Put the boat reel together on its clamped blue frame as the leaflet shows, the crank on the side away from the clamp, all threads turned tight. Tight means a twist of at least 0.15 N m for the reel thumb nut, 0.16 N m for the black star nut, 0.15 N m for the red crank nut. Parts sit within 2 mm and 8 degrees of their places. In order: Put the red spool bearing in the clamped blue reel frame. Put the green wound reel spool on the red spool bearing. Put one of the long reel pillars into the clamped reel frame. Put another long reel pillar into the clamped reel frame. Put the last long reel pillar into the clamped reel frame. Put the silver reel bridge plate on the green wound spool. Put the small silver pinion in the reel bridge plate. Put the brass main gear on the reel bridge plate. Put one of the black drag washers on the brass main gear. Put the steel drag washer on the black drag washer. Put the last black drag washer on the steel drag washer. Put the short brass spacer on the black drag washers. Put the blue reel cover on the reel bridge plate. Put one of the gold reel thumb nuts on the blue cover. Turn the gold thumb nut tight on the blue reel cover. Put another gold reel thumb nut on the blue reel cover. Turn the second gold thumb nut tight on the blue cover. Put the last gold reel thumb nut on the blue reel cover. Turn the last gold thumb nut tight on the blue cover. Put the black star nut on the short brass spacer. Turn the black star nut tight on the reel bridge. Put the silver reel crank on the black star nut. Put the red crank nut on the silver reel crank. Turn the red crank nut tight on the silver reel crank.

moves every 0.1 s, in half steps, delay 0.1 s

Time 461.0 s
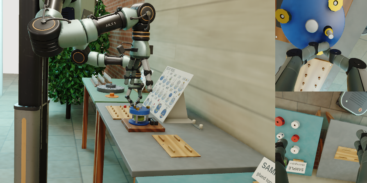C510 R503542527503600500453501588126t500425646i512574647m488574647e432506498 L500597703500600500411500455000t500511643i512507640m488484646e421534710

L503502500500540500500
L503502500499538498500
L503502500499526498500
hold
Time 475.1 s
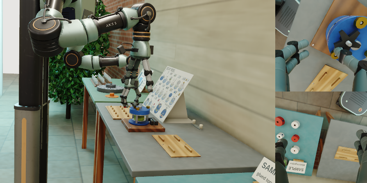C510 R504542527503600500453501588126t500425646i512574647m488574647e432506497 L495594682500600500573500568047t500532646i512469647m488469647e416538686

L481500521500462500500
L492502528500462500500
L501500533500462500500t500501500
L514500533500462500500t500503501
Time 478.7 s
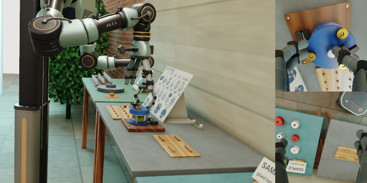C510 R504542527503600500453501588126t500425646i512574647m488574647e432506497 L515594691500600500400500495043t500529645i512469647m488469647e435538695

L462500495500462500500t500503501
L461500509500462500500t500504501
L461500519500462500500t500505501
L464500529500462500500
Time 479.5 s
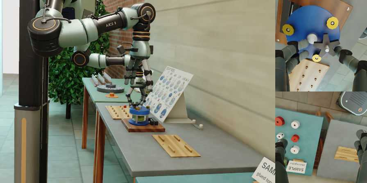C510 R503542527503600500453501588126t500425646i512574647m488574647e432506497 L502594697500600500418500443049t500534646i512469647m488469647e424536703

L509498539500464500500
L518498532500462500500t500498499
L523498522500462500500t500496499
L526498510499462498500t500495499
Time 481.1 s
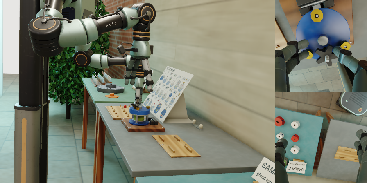C510 R504542527503600500453501588126t500425646i512574647m488574647e432506497 L505595696500600500494500400047t500533646i512469647m488468646e426537702

L496500501
L482500497500488500500t500501500
L464500494500472500500
L453500500500464500500
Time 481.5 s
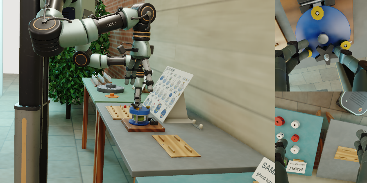C510 R504542527503600500453501588126t500425646i512574647m488574647e432506497 L504595696500600500500500400048t500534646i512469647m488469646e425537702

L451500509500462500500t500499500
L457500520500462500500
L468500527500462500500
L479500531498462501500t500497499
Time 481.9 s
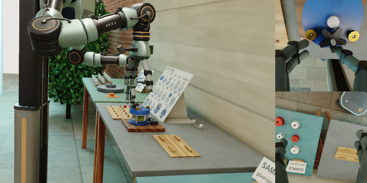C510 R503542527503600500453501588126t500425646i512574647m488574647e432506497 L495595698500600501526501404049t500535646i512469646m488469646e417535706

L488500533499462498500t500496499
L500500531500462500500
L512498527502462499500t500495499
L522498518500462500500t500497500
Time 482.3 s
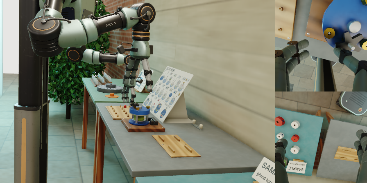C510 R503542527503600500453501588126t500425646i512574647m488574647e432506498 L493595703499600500551500414045t500532645i512469646m488469646e414531714

L528498508499462498500
L529498494499462498500
L524498482500462500500t500503500
L520498471500462500500t500504501
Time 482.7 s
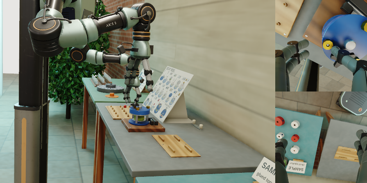C510 R504542527503600500453501588126t500425646i512574647m488574647e432506498 L498595704500600500572500431041t500528645i512469646m488469646e418531715

L514498463502462499500t500505501
L504500458500462500500t500505501
L496498454500464500500t500502501i500503500m500503500
L493500467500476500500i500511500m500511500
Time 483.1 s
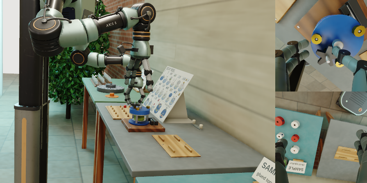C510 R504542527503600500453501588126t500425646i512574647m488574647e432506498 L501595697500600500588500453043t500530645i512469646m488469646e421535706

L496500483i500512500m500512500
L501500494i500512500m500512500
L502498499i500512500m500512500
L503498500t500496499i500500499m500501499
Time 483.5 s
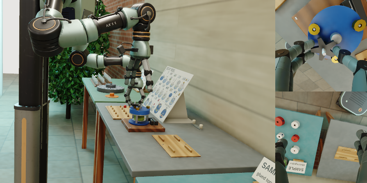C510 R504542527503600500453501588126t500425646i512574647m488574647e432506498 L500595694500600500592500460033t500531646i512481647m488480647e421537701

L503498500t500493498i500500498m500501498
L503500500t500492498
L503500500m500502499
Lt500495499i500501500
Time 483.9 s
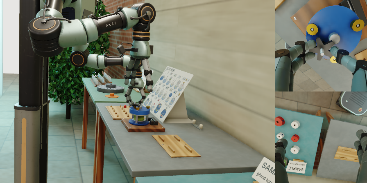C510 R504542527503600500453501588126t500425646i512574647m488574647e432506498 L501595693500600500592500460027t500526645i512483645m488481646e422537700

L498498501t500495499i500503500m500505499
Li500504500
Lt500495499m500505499
L498498501500506500500i500504499m500505499
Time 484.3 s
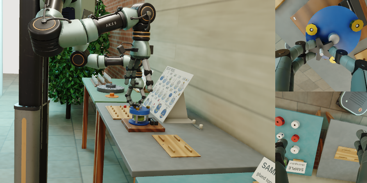C510 R504542527503600500453501588126t500425646i512574647m488574647e432506498 L501595693500600500592500460023t500523644i512483645m488483646e422537700

L498498501500544500500t500495499
L498498501500588500500i500504499
L498498501500616500500t500495499m500504499
L498498501500622500500i500505499
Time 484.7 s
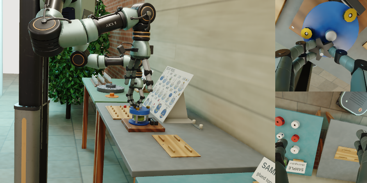C510 R504542527503600500453501588126t500425646i512574647m488574647e432506498 L501595693500600500569500427022t500523644i512484646m488484646e422537700

L498498501500624500500t500494499m500505499
L498498501500620500500t500493498i500506498
L498498501500620500500t500492498m500506498
L500498500500624500500t500495499i500504499m500504499
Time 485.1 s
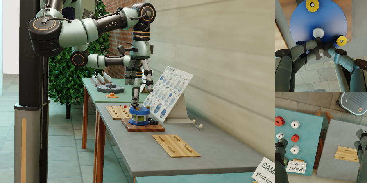C510 R504542527503600500453501588126t500425646i512574647m488574647e432506498 L502595694500600500489500401021t500522645i512484646m488484646e422537700

L500498500500624500500t500494498i500506498m500505498
L500498500498620501500i500505499m500505499
L500500500498622501500
L500498500500624500500i500506498
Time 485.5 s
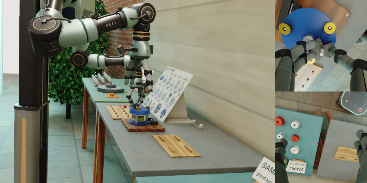C510 R504542527503600500453501588126t500425646i512574647m488574647e432506498 L502595694500600500416500445021t500522645i512484646m488484646e423537700

L497498500500622500500t500492498i500506498m500506498
L497498500500622500500t500493498m500505498
L497498500500622500500t500492498m500506498
L497498500500622500500t500494498i500505498m500504498
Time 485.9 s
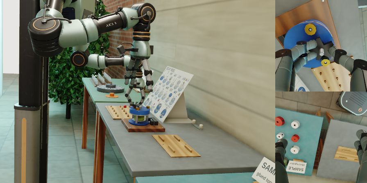C510 R504542527503600500453501588126t500425646i512574647m488574647e432506498 L502595693500600500404500528020t500522645i512485646m488485646e423537700

L497498500500624500500i500505499m500504499
L497500500498622501500
L497498500498624501500t500493498
L497498500500616500500t500492497i500506498m500505498
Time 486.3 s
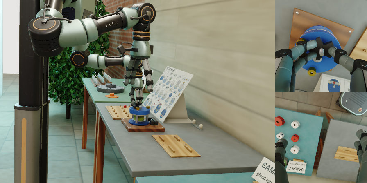C510 R504542527503600500453501588126t500425646i512574647m488574647e432506498 L502595693500600500460500592020t500522645i512485646m488485646e422537699

L497498500500580500500t500493498
L497498500500534500500t500492497
Lt500491497i500507497m500505498
Lt500490497i500508497
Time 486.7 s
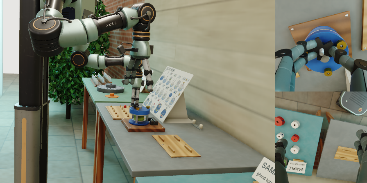C510 R504542527503600500453501588126t500425646i512574647m488574647e432506498 L502595693500600500504500600021t500523645i512484646m488486646e422537699

hold
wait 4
L496496501500508500500
L496496501500512500500
hold
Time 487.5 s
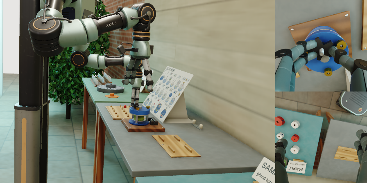C510 R504542527503600500453501588126t500425646i512574647m488574647e432506497 L502595693500600500505500600021t500523645i512484646m488486646e422537699

hold
L497498500500502500500
L497498500500500500500
L497498500500500500500
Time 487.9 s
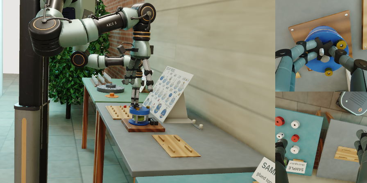C510 R504542527503600500453501588126t500425646i512574647m488574647e432506497 L502595693500600500506500600021t500523645i512484646m488486646e422537699

L496498501499498498500
L496498501499498498500
L497498500500498500500t500493498i500506498m500503499
Lt500498499i500502499m500501499
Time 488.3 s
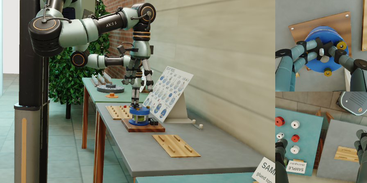C510 R504542527503600500453501588126t500425646i512574647m488574647e432506497 L502595693500600500502500600020t500522645i512484646m488486646e422537700

Lt500501500i500499500m500499500
Lt500502500i500497500m500498500
Lt500503500i500496500m500496500
Lt500504500i500495500m500495500
L496498501t500506500i500492500m500489500
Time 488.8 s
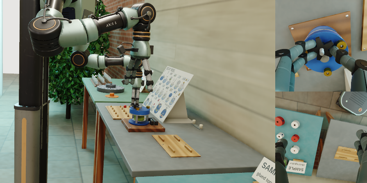C510 R504542527503600500453501588126t500425646i512574647m488574647e432506497 L502595693500600500502500600026t500526645i512482646m488484645e422537699

Lt500506500m500487501
L496498501t500502500m500487501
Lm500490501
L497494503t500498501
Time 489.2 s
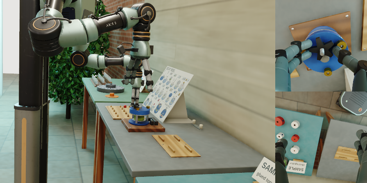C510 R504542527503600500453501588126t500425646i512574647m488574647e432506497 L502595693500600500503500600040t500530645i512475646m488472646e422537699

L498472501t500497501m500497501
L498450501t500497500m500503500
L501438502m500505500
L500444503m500505500
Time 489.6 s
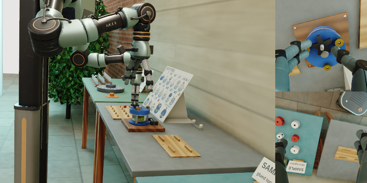C510 R504542527503600500453501588126t500425646i512574647m488574647e432506498 L501588693500600500503500600038t500528646i512474646m488470647e422537701

L498466501
Lm500502500
L498498501
L498498501
Lt500501500
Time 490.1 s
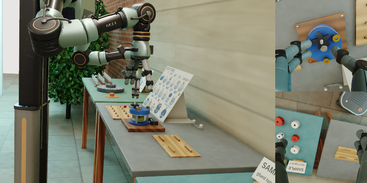C510 R504542527503600500453501588126t500425646i512574647m488574647e432506498 L501582693500600500503500600036t500527645i512474646m488474647e424536703

Lt500507503i500493503m500493502
Lt500519505i500480504m500478504
Lt500538502i500464502m500467502
Lt500541498i500463499m500460498
Lt500528496i500473497m500471496
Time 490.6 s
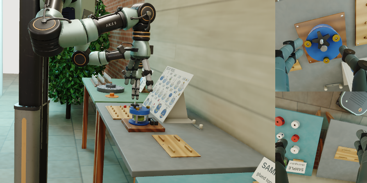C510 R504542527503600500453501588126t500425646i512574647m488574647e432506498 L502582693500600500503500600085t500553650i512450650m488450651e424536703

Lt500514496i500482496m500482496
Lt500507498i500491498m500493498
hold
hold
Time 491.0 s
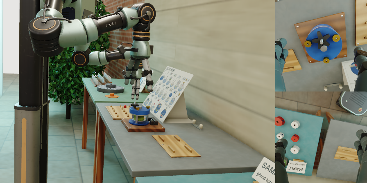C510 R504542527503600500453501588126t500425646i512574647m488574647e432506498 L502582693500600500503500600126t500575646i512427647m488426647e424536703

L498498501500482500500t500492500i500507500m500507500
L498498501500460500500t500487500i500512500m500512500
L498500501500438500500m500512500
L497500500500426500500t500491499i500510499m500511499
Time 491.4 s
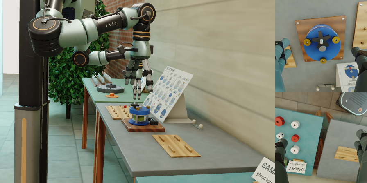C510 R504542527503600500453501588126t500425646i512574647m488574647e432506498 L502582693500600500484500599114t500566646i512435647m488435647e424536703

L498498501500420500500t500493500i500511500m500511500
L498498501500422500500t500494500i500511500m500512500
L498498501500436500500t500494500i500512500m500512500
L497500500500452500500t500493500i500511499m500512497
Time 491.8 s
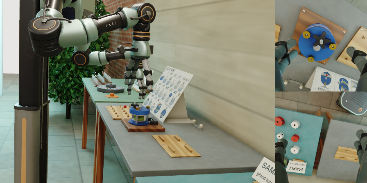C510 R504542527503600500453501588126t500425646i512574647m488574647e432506498 L502582693499600500435500576093t500558646i512447647m488448647e424536703

L498498501500474500500t500493499i500511494m500512492
Lt500492500i500512489m500513486
Lt500491499i500513485m500512487
Lt500491495i500511489m500511491
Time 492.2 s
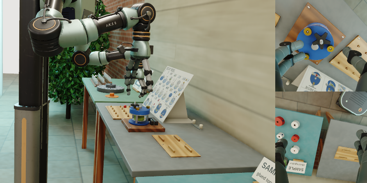C510 R504542527503600500453501588126t500425646i512574647m488574647e432506498 L502582693499600500423499564069t500550646i512463639m488465637e424536703

Lt500491492i500509494m500503497
Lt500490488i500503498m500502499
Lt500488488i500503500m500503500
Lt500490492i500502500 B502500495
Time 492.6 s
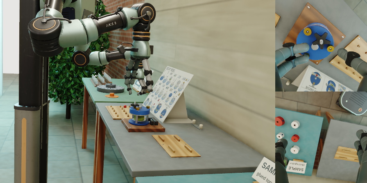C510 R504542527503600500453501588126t500425646i512574647m488574647e432506498 L502582693499600500423499564048t500537636i512472631m488471631e424536703

Lt500493497i500501500m500501500 B506501483
Lt500503504i500503499m500502499 B510503469
L500500500t500504501i500501500m500501500 B515504455
Lt500498498 B519505444
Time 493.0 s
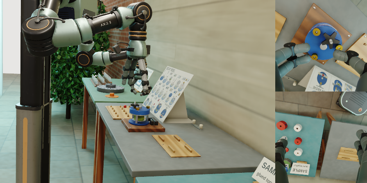C510 R500542522503600500458501591126t500425646i512574647m488574647e428506497 L508582688500600500427500569040t500531632i512474631m488474631e430536703

Lt500495496i500497500m500497500 B522505434
Lt500501498i500499500m500499500 B524506427
Lt500498500 B525506423
Li500501500m500501500 B525506423
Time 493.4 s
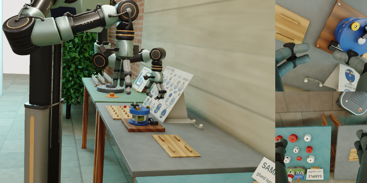C510 R489542508503600499477501597126t500425646i512574647m488574647e414506498 L529582669499600500442500582040t500530629i512473631m488473631e453536700

Lt500497500 B524505426
L497498503499500498500 B523505429
B521504438
B518504447
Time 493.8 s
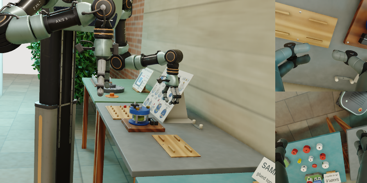C510 R473542496502600499497501600126t500425646i512574647m488574647e397506501 L546582645500600500460500592036t500527630i512474631m488474631e478536691

B513503461
B508503474
B503501489
hold
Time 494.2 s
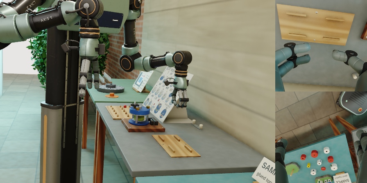C510 R465542491502600499508501600126t500425646i512574647m488574647e388506505 L553582632500600500470500595036t500527630i512474631m488474631e492536683

L497498503
hold
hold
hold
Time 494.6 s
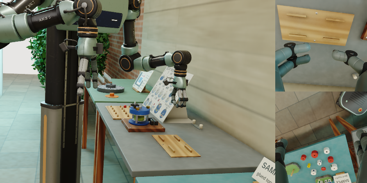C510 R464542491502600499508501600126t500425646i512574647m488574647e388506505 L552582632500600500470500595036t500527630i512474631m488474631e492536683

hold
hold
hold
R497498503
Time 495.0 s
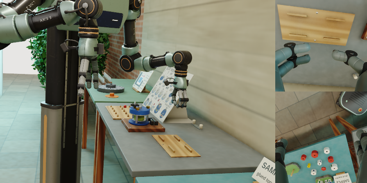C510 R465542491502600499508501600126t500425646i512574647m488574647e388506505 L552582632500600500470500595036t500527630i512474631m488474631e492536683

R498508501e503512500 L498508501e502510499
R498524501e503528500 L500524500e502526499
R500540503e501544502 L500542500e500540497
R500550503e501552504 L501552502e499544498
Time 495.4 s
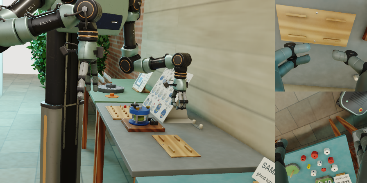C510 R465545491502600499508501600126t500425646i512574647m488574647e388508505 L552586632500600500470500595036t500527630i512474631m488474631e492538683

R500550503e502550506 L500552503e497544500
R497546503e500548503 L497546503e499544498
R497540503e502544499 L497540503e500544500
R498528501e502536493 L498530501e504542502
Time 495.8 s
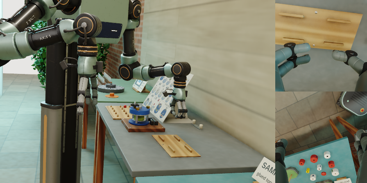C510 R465556491502600499508501600126t500425646i512574647m488574647e388519506 L552596632500600500470500595036t500527630i512474631m488474631e492548682

R498514501e502522493 L500516503e504528502
hold
R500498503
hold
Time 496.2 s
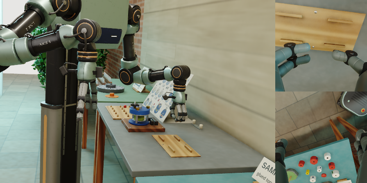C510 R465559491502600499507501600126t500425646i512574647m488574647e388523505 L552599632500600500470500595036t500527630i512474631m488474631e492554683

hold
L512502521500486500500
L528504544500470500500
L548506574500452500500
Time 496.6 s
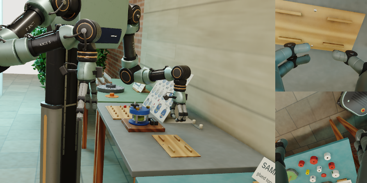C510 R465559491502600499508501600126t500425646i512574647m488574647e389524505 L554600635500600500464500593036t500527630i512474631m488474631e493553684

L559510591500442500500
L568510602500434500500
L569510606498430501500
L571508605499428498500
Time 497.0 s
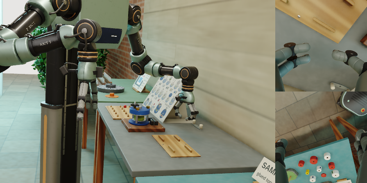C510 R465559492502600499508501600126t500425646i512574647m488574647e389523505 L567602653499600500429499570036t500527630i512474631m488474631e506541704

L572510606499428498500
L571510605500428500500
L568510605500430500500
L564514606502434499500
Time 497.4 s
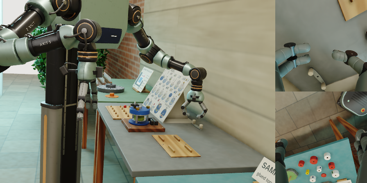C510 R465559491502600499508501600126t500425646i512574647m488574647e389523505 L582604675499600500403499525036t500527630i512474631m488474631e517525717

L558520608502440499500
L542526605502454499500
L527532599500468497500
L514532587500478497500
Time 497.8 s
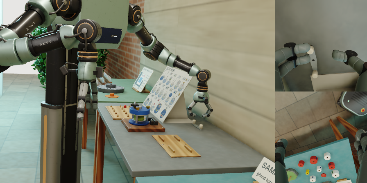C510 R465559491502600499508501600126t500425646i512574647m488574647e389523505 L593609697499600500401499486036t500527630i512474631m488474631e522521718

L509530570502486499500
L506526557502490499500
L503522547500492500500
L500512528500494500500
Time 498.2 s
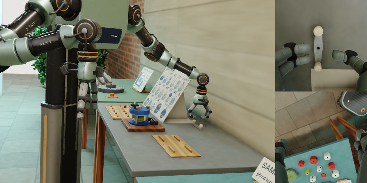C510 R465559492502600499508501600126t500425646i512574647m488574647e389524505 L595616711500600500403499476036t500527630i512474631m488474631e524522715

hold
hold
hold
L498510507502502499500
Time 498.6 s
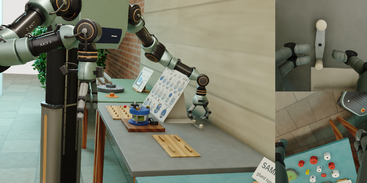C510 R465559492502600499508501600126t500425646i512574647m488574647e389524505 L595617714499600500403499474036t500527630i512474631m488474631e524523714

L497526513
L498542510
L498548504
L499544498
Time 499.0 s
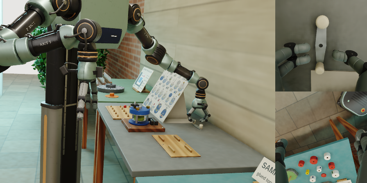C510 R465559492502600499508501600126t500425646i512574647m488574647e389524505 L595623715500600500403500475036t500527630i512474631m488474631e525526711

L499534498
L498518501
hold
hold
